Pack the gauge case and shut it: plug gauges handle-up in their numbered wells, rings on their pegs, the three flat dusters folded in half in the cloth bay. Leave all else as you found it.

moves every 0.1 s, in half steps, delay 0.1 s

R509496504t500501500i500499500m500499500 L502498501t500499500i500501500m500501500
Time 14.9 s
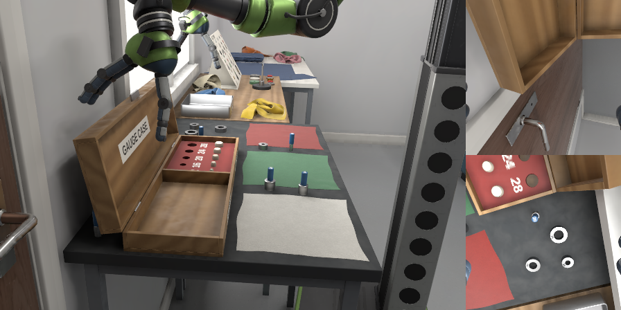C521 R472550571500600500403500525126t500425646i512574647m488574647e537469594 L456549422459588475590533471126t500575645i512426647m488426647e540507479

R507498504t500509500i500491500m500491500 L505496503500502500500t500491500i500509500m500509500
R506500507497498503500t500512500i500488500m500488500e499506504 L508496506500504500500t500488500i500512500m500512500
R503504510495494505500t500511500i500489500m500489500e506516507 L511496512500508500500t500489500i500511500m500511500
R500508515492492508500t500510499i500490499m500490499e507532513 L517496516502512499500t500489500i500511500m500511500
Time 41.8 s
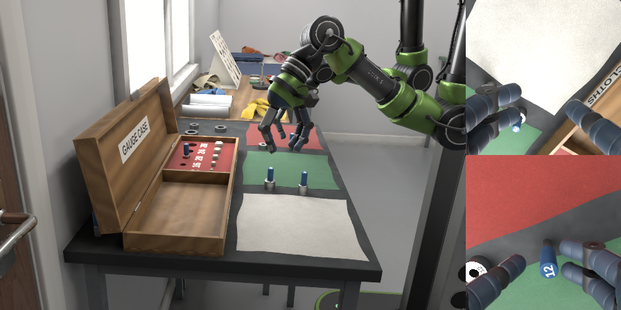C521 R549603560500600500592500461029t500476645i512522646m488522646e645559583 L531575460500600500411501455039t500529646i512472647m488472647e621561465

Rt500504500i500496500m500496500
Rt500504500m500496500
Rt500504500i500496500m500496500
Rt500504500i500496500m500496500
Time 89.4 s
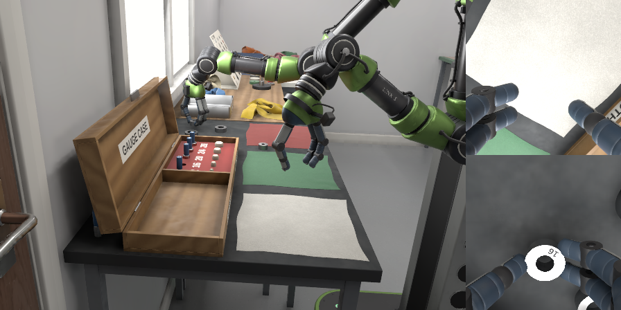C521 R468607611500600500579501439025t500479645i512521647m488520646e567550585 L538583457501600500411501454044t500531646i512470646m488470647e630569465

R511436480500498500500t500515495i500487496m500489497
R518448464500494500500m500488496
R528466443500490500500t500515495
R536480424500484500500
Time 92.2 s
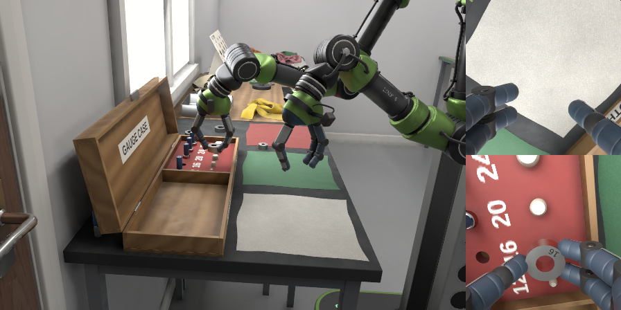C521 R490596511500600500599500485024t500479645i512521647m488520646e581556551 L539583456501600500411501454044t500531646i512470646m488470647e629569465

R503528495
R502524499
R502516501
R502508501
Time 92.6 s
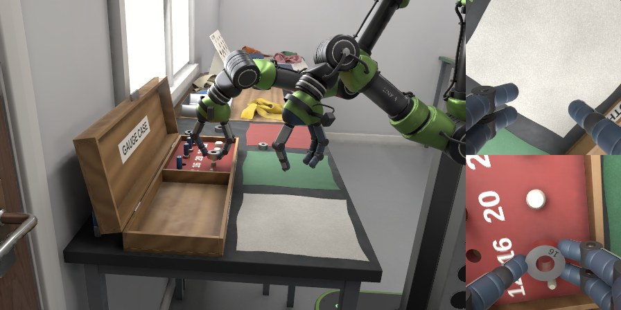C521 R490600510500600501599500486024t500479645i512521647m488520646e581556550 L539583456501600500411501454044t500531646i512470646m488470647e629569465

hold
hold
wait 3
R501498504
hold
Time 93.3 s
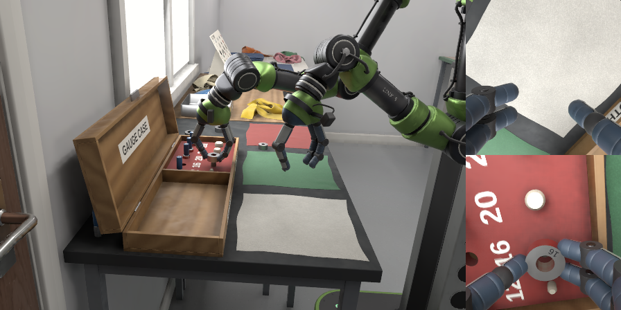C521 R490601510500600500599500486024t500479645i512521647m488520646e582556550 L539583456501600500411501454044t500531646i512470646m488470647e629569465

hold
hold
R502498501502500499500
R502500501501500498500
R502504501
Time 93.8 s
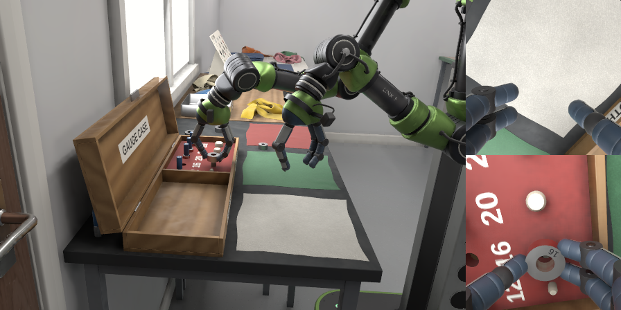C521 R490601510500600501599500486024t500479645i512521647m488520646e582556550 L538583456501600500411501454044t500531646i512470646m488470647e629569465

R502506501501500498500
R502508501
R502508501
R502508501
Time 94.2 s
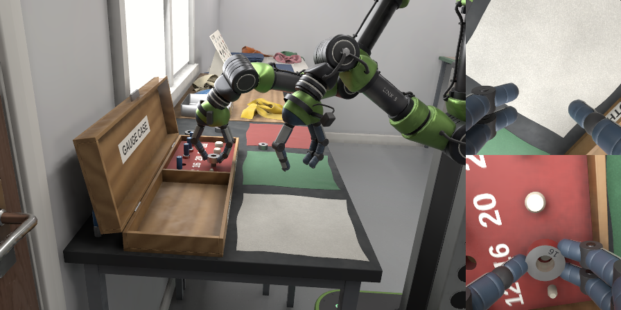C521 R490602510502600502599499486024t500479645i512521647m488520646e581555550 L538583456501600500411501454044t500531646i512470646m488470647e629569465

R502508501
R502508501
R502508501
R502508501
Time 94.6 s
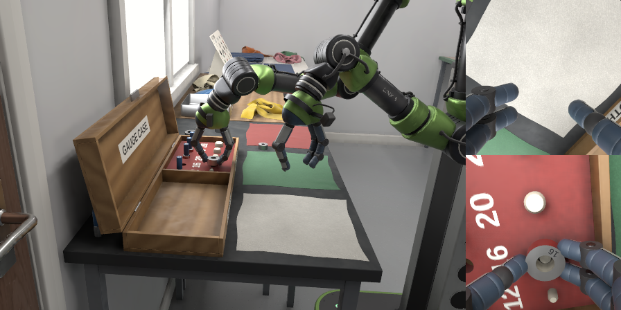C521 R490604510502600502599499486024t500479645i512521647m488520646e581555550 L539583456501600500411501454044t500531646i512470646m488470647e629569465

hold
R502502501
hold
hold
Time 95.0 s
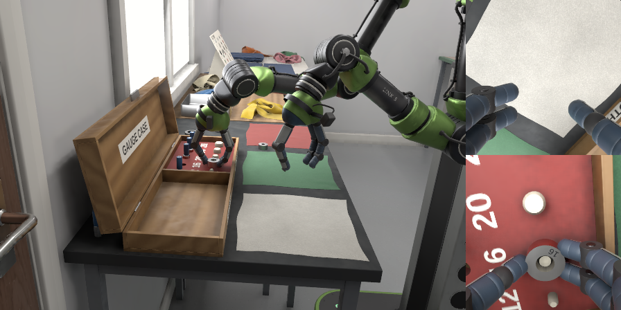C521 R490605510502600502599498486024t500479645i512521647m488520646e581555550 L538583456501600500411501454044t500531646i512470646m488470647e629569465

Rt500507498i500493498m500494498
Rt500501500i500499500m500499500
Rt500499500i500502500m500502500
Rt500498500i500503500m500503500
Rt500497500i500504500m500504500
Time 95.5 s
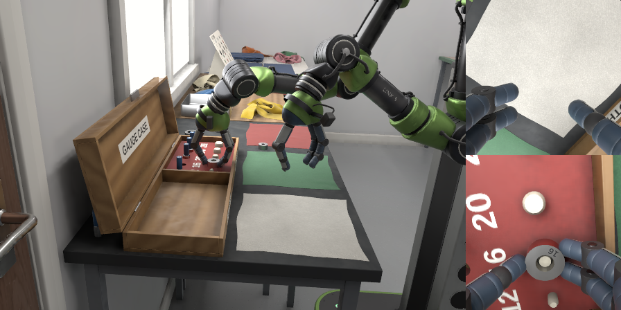C521 R490605510502600502599498486028t500477646i512523647m488522647e581556550 L539583456501600500411501454044t500531646i512470646m488470647e629569465

Rt500495500i500504500m500505500
R502500501
Rm500502500
hold
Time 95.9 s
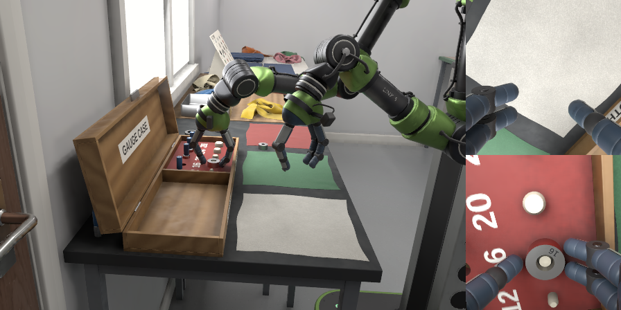C521 R490605510502600502599499486037t500472646i512527647m488527647e581556550 L539583456501600500411501454044t500531646i512470646m488470647e629569465

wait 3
R501490502t500497500i500503500m500503500
R501478502
R501462502
R503452503
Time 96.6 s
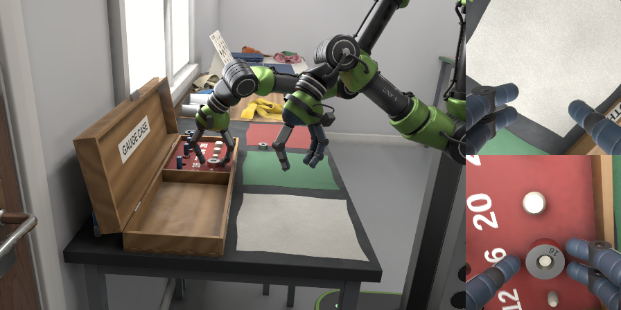C521 R490604510502600502599499486042t500470646i512529647m488529647e581555550 L539583456501600500411501454044t500531646i512470646m488470647e629569465

R509446510
R515448519
R528460534
R535474549
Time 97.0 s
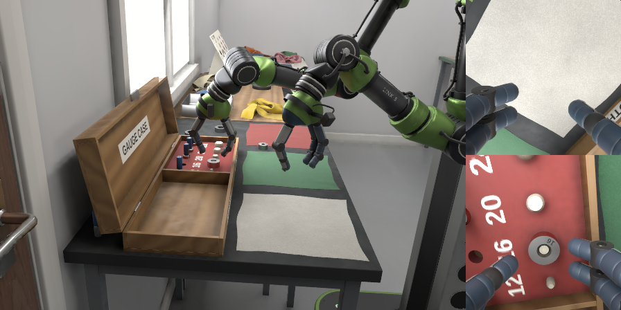C521 R491596511502600502599499486044t500469646i512530647m488530647e581556550 L538583456501600500411501454044t500531646i512470646m488470647e629569465

R548488564500500500500
R555496576499500502500
R566500586
R570500595
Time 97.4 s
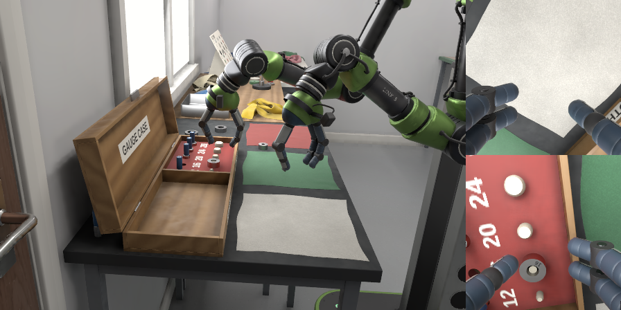C521 R497593520501600501599499486044t500469646i512530647m488530647e588560556 L539583456501600500411501454044t500531646i512470646m488470647e629569465

R573500599500498500500
R574500601
R574500601500498500500
R573500599
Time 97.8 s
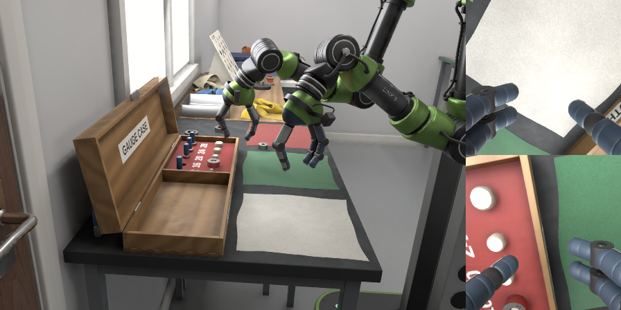C521 R508594535500600501599500487044t500469646i512530647m488530647e600566565 L539583456501600500411501454044t500531646i512470646m488470647e629569465

R572502595
R567502590500500500500
R560502579
R551504567498500501500
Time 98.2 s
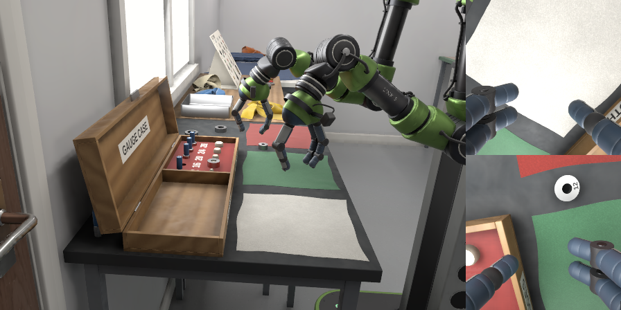C521 R519594551500600500599500487044t500469646i512530647m488530647e614569572 L539583456501600500411501454044t500531646i512470646m488470647e629569465

R541514553
R532526541
R522540527
R512548515
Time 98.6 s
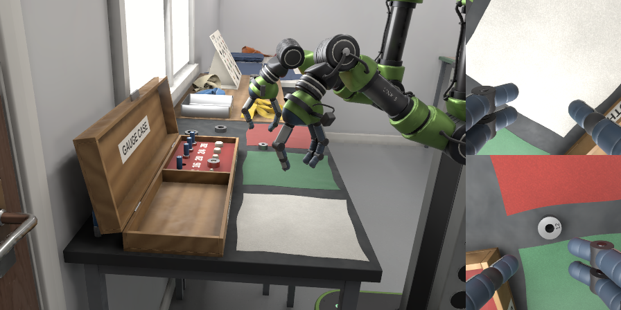C521 R526596561499600499599500487044t500469646i512530647m488530647e623570575 L539583456501600500411501454044t500531646i512470646m488470647e629569465

R508548506
R502542501
R502536501
R502530501
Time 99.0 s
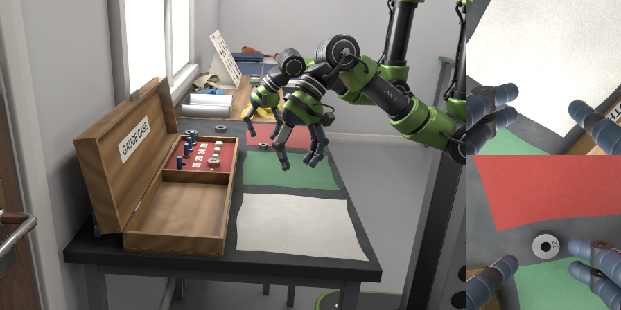C521 R527603563500600499599500487044t500469646i512530647m488530647e627570576 L539583456501600500411501454044t500531646i512470646m488470647e629569465

R502526501
R502524499
R502524499
R502522499
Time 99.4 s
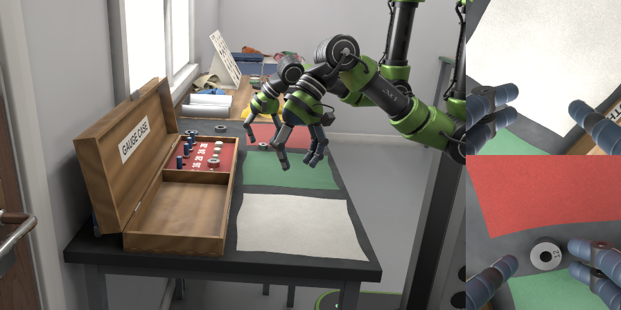C521 R527609563500600499599500487044t500469646i512530647m488530647e628570576 L539583456501600500411500454044t500531646i512470646m488470647e629569465

hold
hold
hold
hold
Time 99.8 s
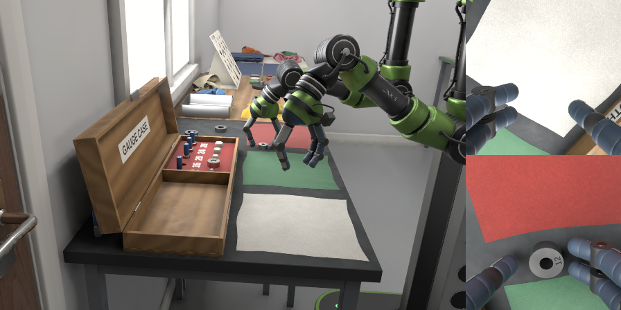C521 R527611563500600499599500487044t500469646i512530647m488530647e629570576 L539583456501600500411501454044t500531646i512470646m488470647e629569465

Rt500505500i500495500m500495500
Ri500494500
Rt500505500i500494500m500495500
Rt500505500i500494500m500495500
Rt500505500i500494500m500495500
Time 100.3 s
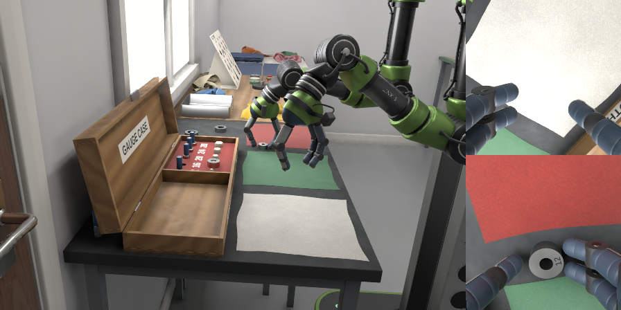C521 R527611563500600499599500487033t500474646i512524647m488525647e629570576 L539583456501600500411501454044t500531646i512470646m488470647e629569465

Rt500505500i500494500m500495500
Rt500505500i500494500m500495500
Rt500505500i500498499m500495500
Rt500501500i500497499m500499500
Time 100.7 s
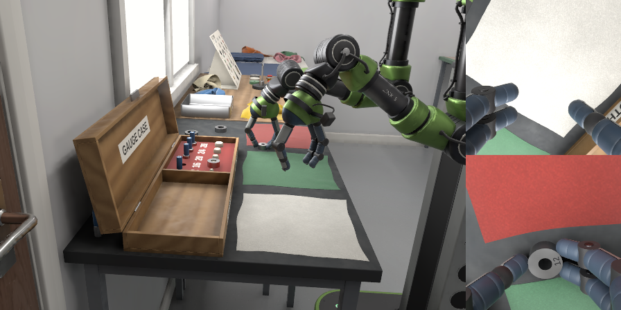C521 R527611563500600499599500487023t500479646i512519648m488520647e629570576 L539583456501600500411500454044t500531646i512470646m488470647e629569465

Rt500506497i500493497m500495498
Rt500512495i500489496m500491496
Rt500516493i500486495m500488495
Rt500515494m500489496
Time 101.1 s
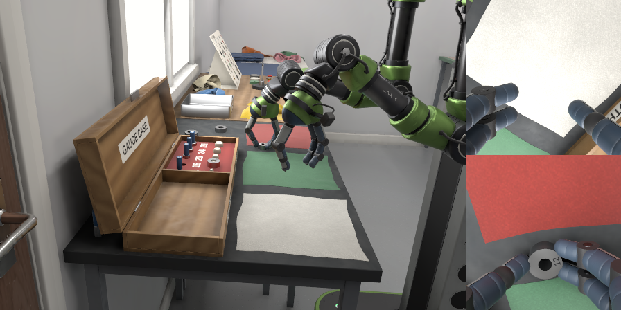C521 R527611563500600499599500487021t500481645i512518647m488519646e629570576 L539583456501600500411501454044t500531646i512470646m488470647e629569465

Rt500514495
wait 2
R502490499
R502480499
R500464500
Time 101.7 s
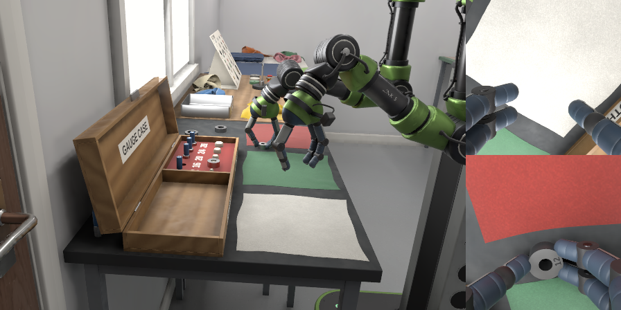C521 R527611563500600499599500487020t500481645i512518647m488519646e629570576 L539583456501600500411501454044t500531646i512470646m488470647e629569465

R500450500
R500438500
R499434496
R492440484
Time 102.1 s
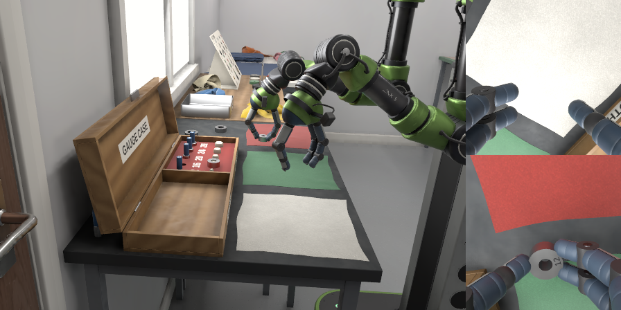C521 R527603563499600499599501487020t500481645i512518647m488519646e627570576 L539583456501600500411501454044t500531646i512470646m488470647e629569465

R483450467500498500500
R470466448
R462482433502498499500
R452492418502498499500
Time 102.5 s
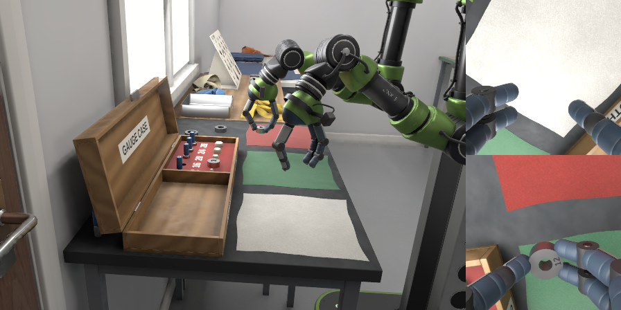C521 R524595557499600500599501488020t500481645i512518647m488519646e622570575 L539583457501600500411500454044t500531646i512470646m488470647e629569465

R447496408500498500500
R443498401500496500500
R443498399
R441498400
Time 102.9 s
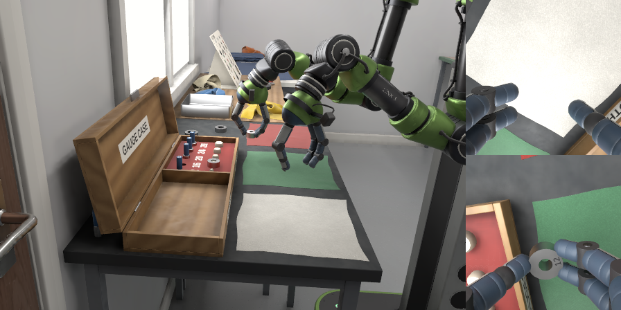C521 R515595543500600500599500489020t500481645i512518647m488519646e610569570 L538583456501600500411500454044t500531646i512470646m488470647e629569465

R441496400498498501500
R441496400498498501500
R443498399498496501500
R442498397
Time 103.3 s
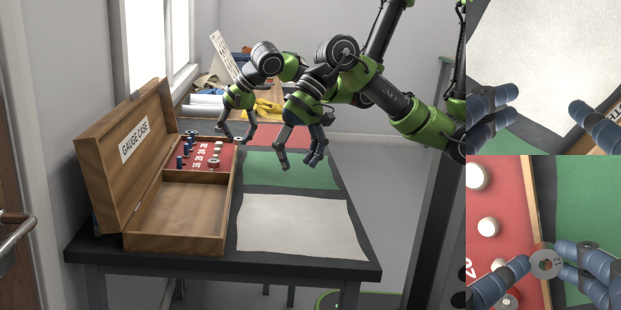C521 R505595526500600500600500491020t500481645i512518647m488519646e598565562 L538583456501600500411500454044t500531646i512470646m488470647e629569465

R443498399
R445496407501498502500
R451496416
R458496428500498500500
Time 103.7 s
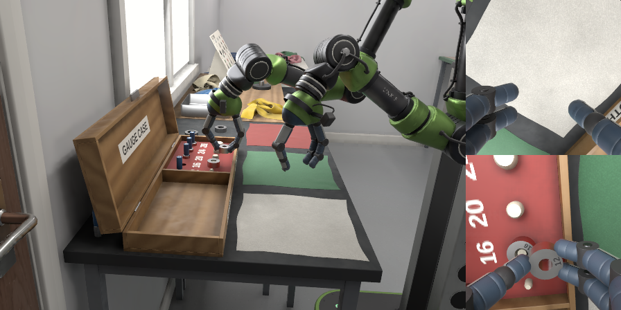C521 R496595510500600501600500492020t500481645i512518647m488519646e587559553 L538583456501600500411500454044t500531646i512470646m488470647e629569465

R466498441498498501500
R476502455
R483508467
R489516480
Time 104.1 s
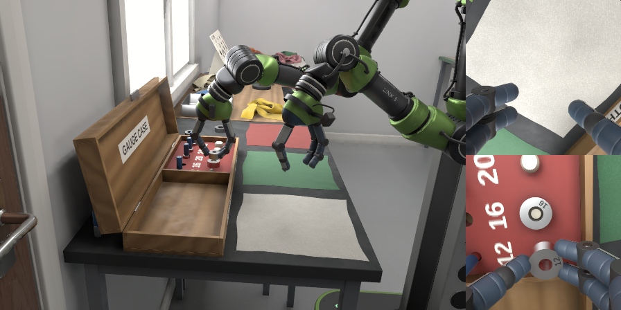C521 R490596499500600500600500493020t500481645i512518647m488519646e579553545 L538583456501600500411501454044t500531646i512470646m488470647e629569465

R493524489
R497526497
R502524499
R502516501
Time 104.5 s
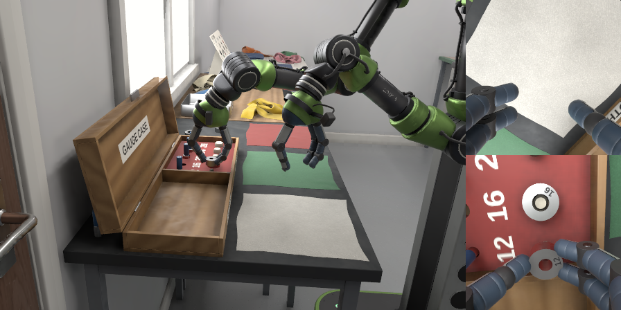C521 R489599498500600500600500493020t500481645i512518647m488519646e578552544 L539583456501600500411501454044t500531646i512470646m488470647e629569465

hold
hold
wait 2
R503498503499500498500
R503500503499500496500
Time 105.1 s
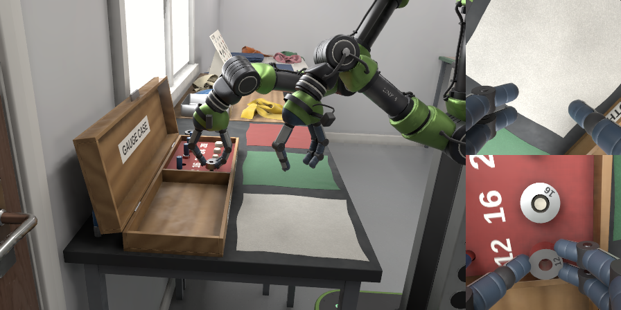C521 R489601498500600500600500493020t500481645i512518647m488519646e579552544 L539583456501600500411501454044t500531646i512470646m488470647e629569465

R503502503
R502506501
R502506501
R502508501
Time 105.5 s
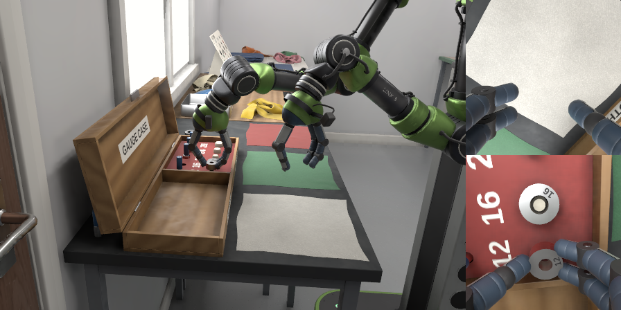C521 R489602498502600500600498493020t500481645i512518647m488519646e578552544 L538583456501600500411501454044t500531646i512470646m488470647e629569465

R502508501
R503508503
R501508502
R501506502m500488496
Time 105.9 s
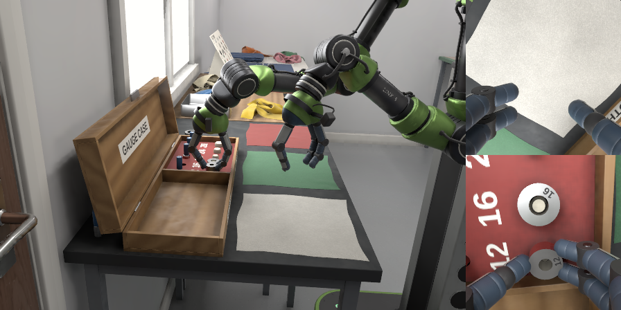C521 R489603498502600500600498493020t500481645i512518647m488519646e578552544 L539583456501600500411501454044t500531646i512470646m488470647e629569465

R501506502
R502504501
hold
hold
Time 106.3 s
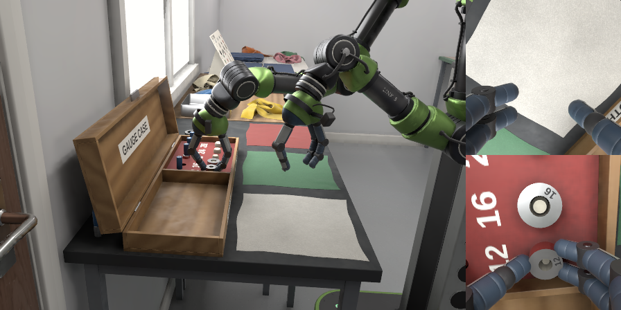C521 R489605498502600500600498493020t500481645i512518647m488519646e578552544 L538583456501600500411501454044t500531646i512470646m488470647e629569465

hold
Rt500510497i500490497m500491497
Rt500503499i500497499m500497499
Rt500499500i500501500m500501500
Rt500498500i500502500m500502500
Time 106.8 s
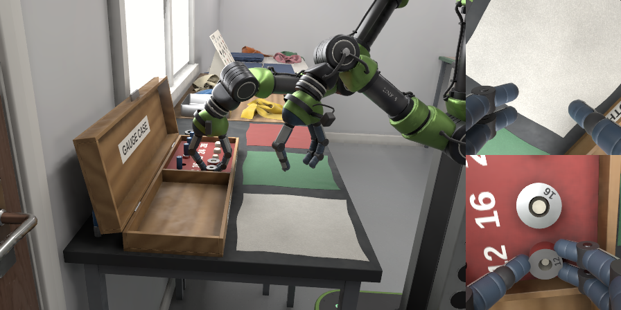C521 R489605498502600500600498493021t500480645i512518647m488519646e578552544 L539583456501600500411501454044t500531646i512470646m488470647e629569465

Rt500497500i500503500m500503500
Rt500496500i500504500m500504500
Rt500495500i500505500m500504500
Rt500497500
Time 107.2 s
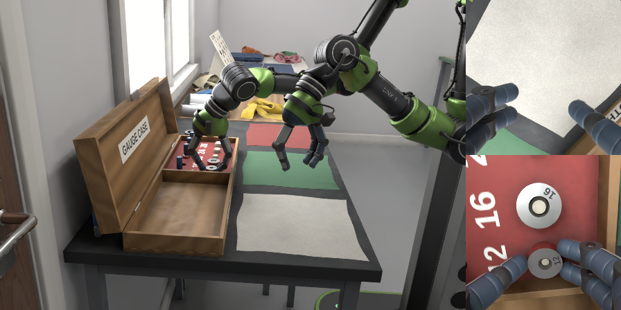C521 R489605498502600500600498493027t500477645i512521647m488522646e578552544 L539583456501600500411501454044t500531646i512470646m488470647e629569465

Rm500502500
hold
hold
Rt500499500
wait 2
R502490501t500492500i500509500m500509500
R502480501t500490500i500511500m500511500
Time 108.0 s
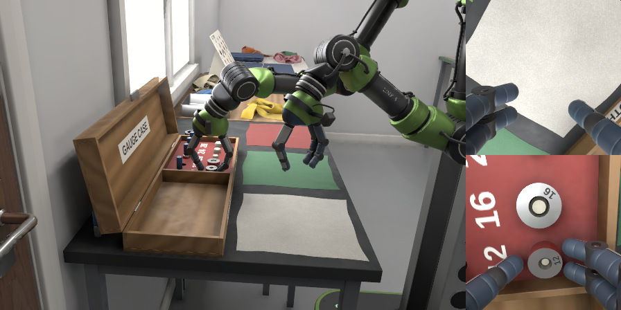C521 R489605498502600500600498493035t500473645i512525647m488525646e578552544 L539583456501600500411501454044t500531646i512470646m488470647e629569465

R503464503
R502452506
R502446516
R503448528
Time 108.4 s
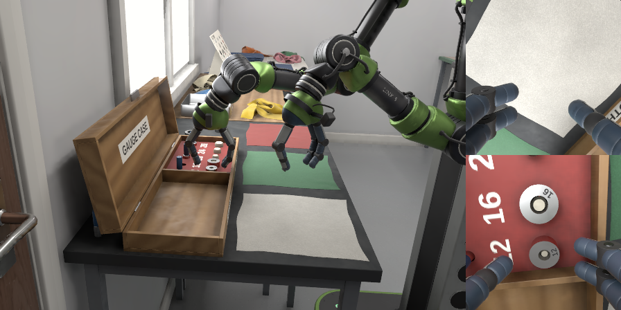C521 R489598498502600500600498493055t500464645i512536647m488536646e578552545 L539583456501600500411501454044t500531646i512470646m488470647e629569465

R503462543500504500500
R505478557500508500500
R505490575500512500500
R506496595500514500500
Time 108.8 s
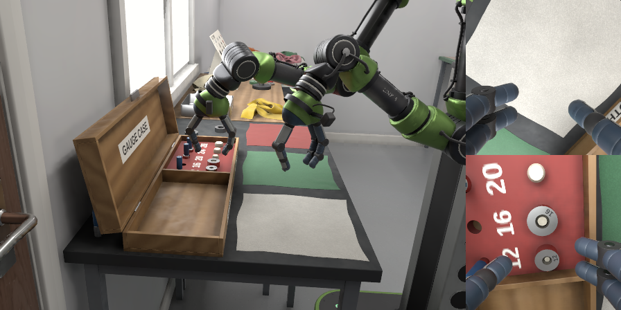C521 R489594505502600499600498491055t500464645i512536647m488536646e579553547 L539583456501600500411501454044t500531646i512470646m488470647e629569465

R507498612500516500500
R507498620500516500500
R506500625500516500500
R506500627502516499500
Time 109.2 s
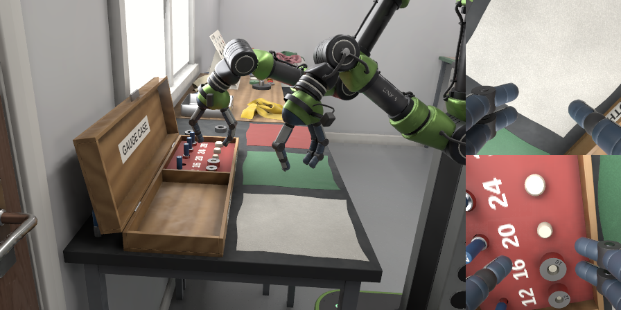C521 R490594522501600499598498482055t500464645i512536647m488536646e582557554 L539583456501600500411501454044t500531646i512470646m488470647e629569465

R506500627502518499500
R506498627502518501500
R508500626501518502500
R509500628501518502500
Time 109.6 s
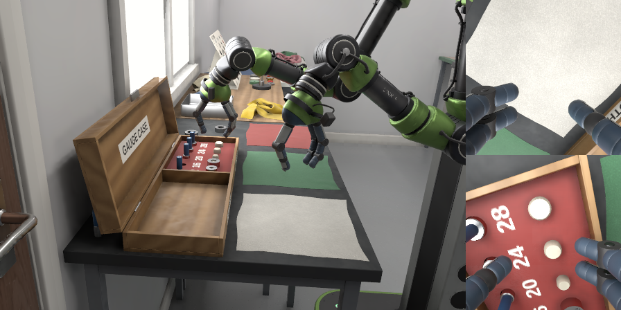C521 R490594543501600499596499473055t500464645i512536647m488536646e586561562 L539583456501600500411501454044t500531646i512470646m488470647e629569465

R509500628500516500500
R506500627502516499500
R506500627502516499500
R506500627502518501500
